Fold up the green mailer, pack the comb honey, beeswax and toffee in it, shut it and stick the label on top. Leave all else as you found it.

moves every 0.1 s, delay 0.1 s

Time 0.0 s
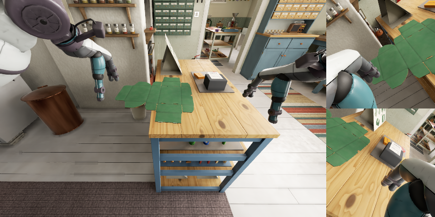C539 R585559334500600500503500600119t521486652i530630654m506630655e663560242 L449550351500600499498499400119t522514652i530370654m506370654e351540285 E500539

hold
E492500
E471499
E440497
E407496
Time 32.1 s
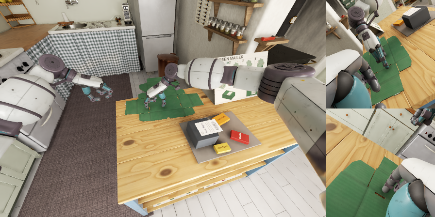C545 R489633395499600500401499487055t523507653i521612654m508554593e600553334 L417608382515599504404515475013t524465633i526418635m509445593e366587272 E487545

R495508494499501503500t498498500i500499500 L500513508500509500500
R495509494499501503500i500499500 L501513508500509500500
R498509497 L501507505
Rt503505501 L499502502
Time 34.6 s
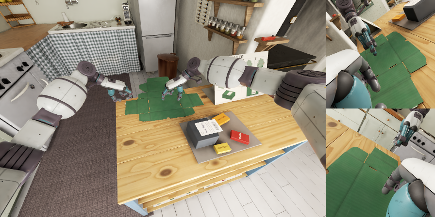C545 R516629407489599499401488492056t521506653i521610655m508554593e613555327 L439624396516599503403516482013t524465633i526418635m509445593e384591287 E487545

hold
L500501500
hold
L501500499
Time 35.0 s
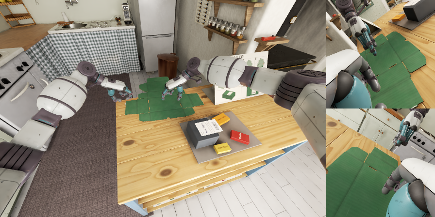C545 R516629407489599499401489492056t521506653i521610655m508554593e613555327 L439624396516599503403516482013t524465633i526418635m509445593e384591287 E487545

hold
L500500499
hold
hold
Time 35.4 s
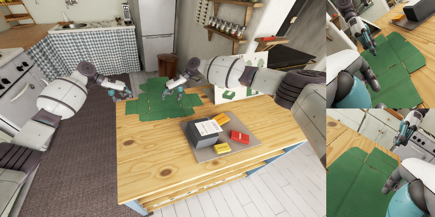C545 R516629407489599499401489492056t521506653i521610655m508554593e613555327 L440624396516599503403516482013t524465633i526418635m509445593e384591287 E487545

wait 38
Rt500501500i500498500
Rt500505500i500495500
Rt500507498i500491495
Rt501510492i501490490
Rt502511484i502490485
Rt503510482i503491485
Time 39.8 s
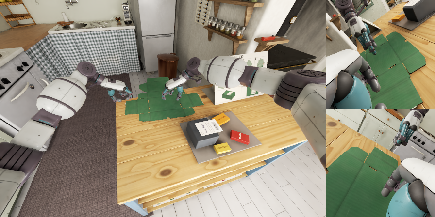C545 R516629407489599499401489492040t522516649i522598647m508554593e613555327 L440624396516599503403516482013t524465633i526418635m509445593e384591287 E487545

Rt502507488i503491491
Rt501507494i502491496
Rt500509498i501490499
Rt500509500i501490500
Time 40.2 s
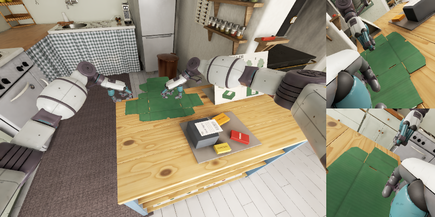C545 R516629407489599499401489492025t525525634i525588635m508554593e613555327 L440624396516599503403516482013t524465633i526418635m509445593e384591287 E487545

Rt500506500i501495500
Rt500506500i501495500
Rt500507500i500497500
Rt500500498i500494498m500500498
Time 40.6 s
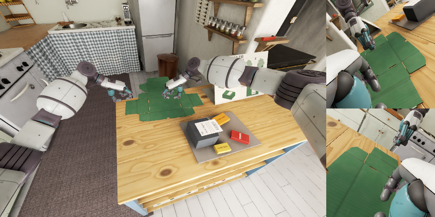C545 R516629407489599499401489492010t524536633i527578635m508554593e613555327 L440624396516599503403516482013t524465633i526418635m509445593e384591287 E487545

Rt500497500i500499500m500500499
Rt500499500m500501500
Rt500503501m500500501
Rt500504500
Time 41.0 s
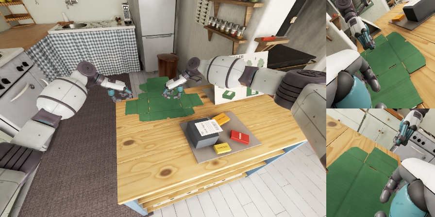C545 R516629407489599499401489492009t524536633i527576635m508555592e613555327 L440624396516599503403516482013t524465633i526418635m509445593e384591287 E487545

Rt500505498i501495498m500500499
Rt501509496i502490496m500499496
Rt500501500i500501500m500500501
Ri499505502m500500502
